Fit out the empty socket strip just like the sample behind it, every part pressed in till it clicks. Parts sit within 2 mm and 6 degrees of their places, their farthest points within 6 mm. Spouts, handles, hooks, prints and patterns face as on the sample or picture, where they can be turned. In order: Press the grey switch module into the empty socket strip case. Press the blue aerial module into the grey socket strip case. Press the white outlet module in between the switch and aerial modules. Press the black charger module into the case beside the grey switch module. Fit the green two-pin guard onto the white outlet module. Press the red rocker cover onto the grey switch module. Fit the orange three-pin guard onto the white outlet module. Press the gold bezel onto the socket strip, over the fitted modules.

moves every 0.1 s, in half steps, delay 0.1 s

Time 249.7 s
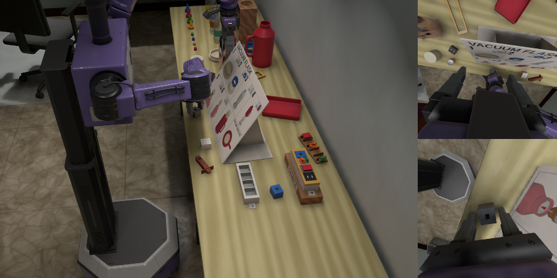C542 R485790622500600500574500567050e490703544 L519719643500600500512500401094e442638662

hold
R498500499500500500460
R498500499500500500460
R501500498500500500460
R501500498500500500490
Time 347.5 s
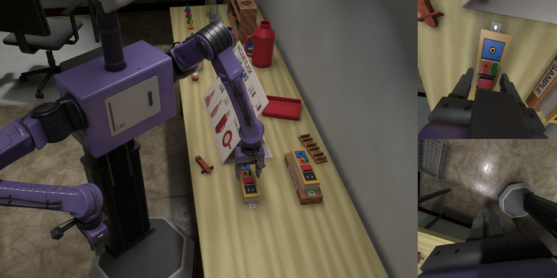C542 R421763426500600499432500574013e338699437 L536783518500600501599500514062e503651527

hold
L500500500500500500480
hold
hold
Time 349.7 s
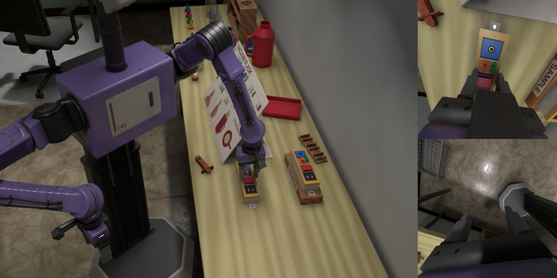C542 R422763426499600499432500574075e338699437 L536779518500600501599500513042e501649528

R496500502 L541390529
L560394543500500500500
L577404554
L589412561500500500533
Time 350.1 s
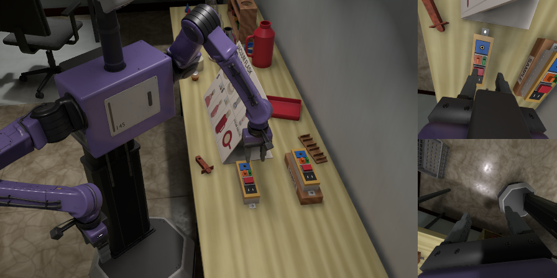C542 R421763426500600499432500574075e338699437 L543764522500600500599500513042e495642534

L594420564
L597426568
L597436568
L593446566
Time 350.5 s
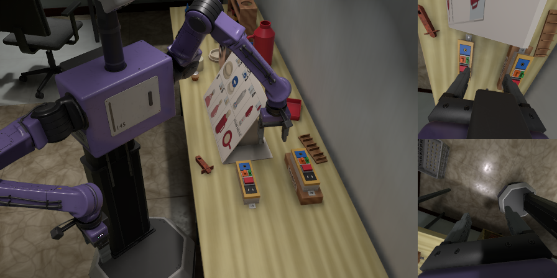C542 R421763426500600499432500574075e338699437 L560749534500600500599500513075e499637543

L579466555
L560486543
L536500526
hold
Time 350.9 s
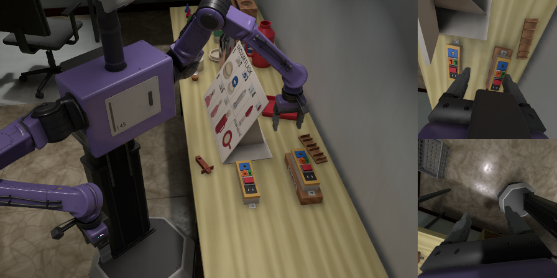C542 R421763426500600499432500574075e338699437 L570745542500600500599500513075e504638546

L505502503
hold
hold
hold
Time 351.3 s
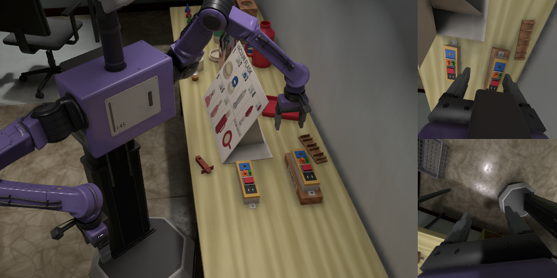C542 R421763426500600499432500574075e338699437 L571745543500600500599500513075e506638547

hold
hold
hold
hold
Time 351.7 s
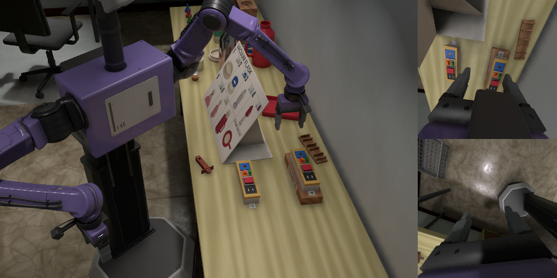C542 R421763426500600499432500574075e338699437 L572745543500600500599500513075e506638547

hold
hold
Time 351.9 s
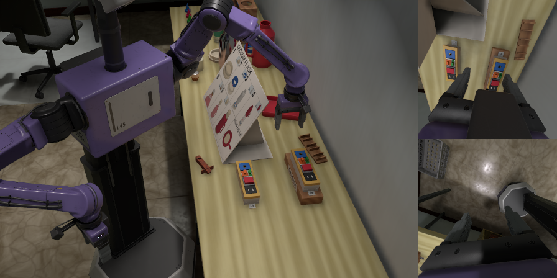C542 R421763426500600499432500574075e338699437 L572745542500600500599500513075e506638547

hold
hold
hold
hold
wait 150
done
